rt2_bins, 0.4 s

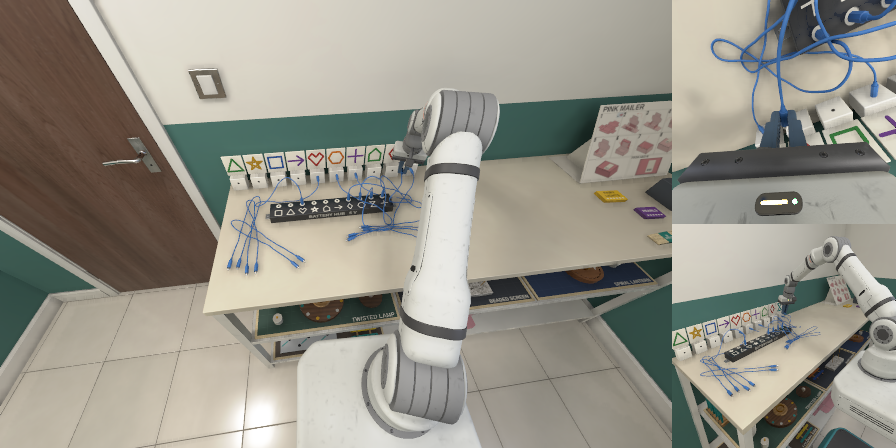R 737 -180 108, 27 -1 -96, 28 96 7, 10. Base. Camera 1 143 687, 64 -6 -76, -9 -100 0

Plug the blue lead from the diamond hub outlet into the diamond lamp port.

0 153 130 87 118 133 181 254 128 128 128
